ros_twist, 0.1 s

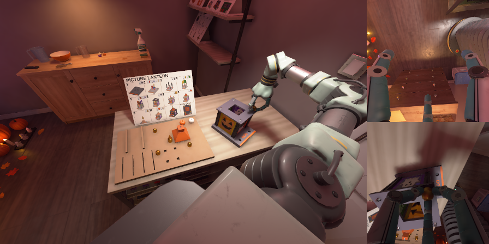R 262 -709 180, 0 1 -100, -76 65 1, 19, tips 0 -18 146, 15 9 146, -15 9 146. L 308 501 277, 0 0 -100, 0 -100 0, 142, tips 0 82 147, 71 -41 147, -71 -41 147. Base. Head -40 46. Camera 84 -53 646, 53 -45 -72, -65 -76 0

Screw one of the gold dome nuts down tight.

right_twist: {linear: {x: 0.000, y: 0.000, z: 0.000}, angular: {x: -0.04, y: 0.07, z: -2.08}}
right_gripper: {position: 0.005}
right_thumb: {thumb_x: 0.000, thumb_y: 0.000, thumb_z: 0.000}
right_index: {index_x: 0.000, index_y: 0.000, index_z: 0.000}
right_middle: {middle_x: 0.000, middle_y: 0.000, middle_z: 0.000}
left_twist: {linear: {x: 0.000, y: 0.000, z: 0.000}, angular: {x: 0.00, y: 0.00, z: 0.00}}
left_gripper: {position: 0.142}
left_thumb: {thumb_x: 0.000, thumb_y: 0.000, thumb_z: 0.000}
left_index: {index_x: 0.000, index_y: 0.000, index_z: 0.000}
left_middle: {middle_x: 0.000, middle_y: 0.000, middle_z: 0.000}
cmd_vel: {linear: {x: 0.000, y: 0.000}, angular: {z: 0.00}}
head: {pan: 0.00, tilt: 0.00}
